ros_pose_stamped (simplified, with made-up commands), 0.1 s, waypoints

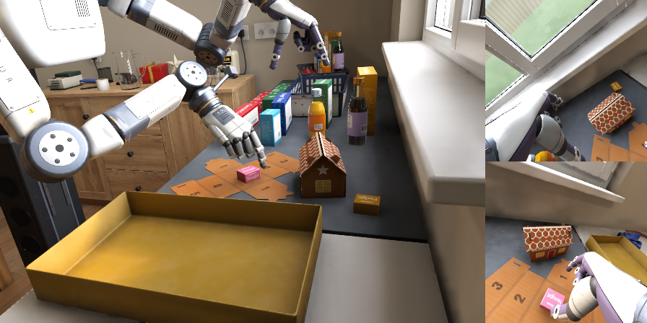R 489 26 66, 20 24 -95, 77 -64 0, 50, tips 15 3 124, 15 91 125, 6 44 68, -10 40 60, -22 40 55. L 602 107 263, 0 0 -100, -100 0 0, 72, tips 15 12 123, 15 -105 124, 6 -44 74, -10 -40 67, -21 -39 59. Base. Camera 677 -716 369, -25 89 -38, 97 23 -9
right_pose: {position: {x: 0.4890, y: 0.0258, z: 0.0657}, orientation: {x: -0.895, y: -0.418, z: -0.143, w: 0.066}}
right_gripper: {position: 0.0495}
right_thumb: {thumb_x: 0.0145, thumb_y: 0.0026, thumb_z: 0.1244}
right_index: {index_x: 0.0149, index_y: 0.0907, index_z: 0.1251}
right_middle: {middle_x: 0.0063, middle_y: 0.0437, middle_z: 0.0684}
right_ring: {ring_x: -0.0100, ring_y: 0.0401, ring_z: 0.0603}
right_little: {little_x: -0.0220, little_y: 0.0398, little_z: 0.0545}
left_pose: {position: {x: 0.6018, y: 0.1074, z: 0.2632}, orientation: {x: 0.707, y: -0.707, z: 0.001, w: 0.000}}
left_gripper: {position: 0.0718}
left_thumb: {thumb_x: 0.0151, thumb_y: 0.0123, thumb_z: 0.1230}
left_index: {index_x: 0.0149, index_y: -0.1054, index_z: 0.1236}
left_middle: {middle_x: 0.0060, middle_y: -0.0437, middle_z: 0.0742}
left_ring: {ring_x: -0.0101, ring_y: -0.0400, ring_z: 0.0666}
left_little: {little_x: -0.0211, little_y: -0.0393, little_z: 0.0595}
base: {forward: 0.0000, left: 0.0000, turn_left: 0.000}

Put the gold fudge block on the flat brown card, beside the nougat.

right_pose: {position: {x: 0.5216, y: -0.0086, z: 0.0755}, orientation: {x: -0.875, y: -0.458, z: -0.140, w: 0.072}}
right_gripper: {position: 0.0518}
right_thumb: {thumb_x: 0.0151, thumb_y: 0.0017, thumb_z: 0.1242}
right_index: {index_x: 0.0150, index_y: 0.0923, index_z: 0.1247}
right_middle: {middle_x: 0.0063, middle_y: 0.0436, middle_z: 0.0737}
right_ring: {ring_x: -0.0100, ring_y: 0.0410, ring_z: 0.0635}
right_little: {little_x: -0.0209, little_y: 0.0391, little_z: 0.0586}
left_pose: {position: {x: 0.6023, y: 0.1065, z: 0.2630}, orientation: {x: 0.707, y: -0.707, z: 0.000, w: 0.000}}
left_gripper: {position: 0.0717}
left_thumb: {thumb_x: 0.0151, thumb_y: 0.0120, thumb_z: 0.1231}
left_index: {index_x: 0.0148, index_y: -0.1057, index_z: 0.1242}
left_middle: {middle_x: 0.0061, middle_y: -0.0439, middle_z: 0.0745}
left_ring: {ring_x: -0.0102, ring_y: -0.0393, ring_z: 0.0662}
left_little: {little_x: -0.0209, little_y: -0.0393, little_z: 0.0595}
base: {forward: -0.0001, left: -0.0004, turn_left: 0.001}
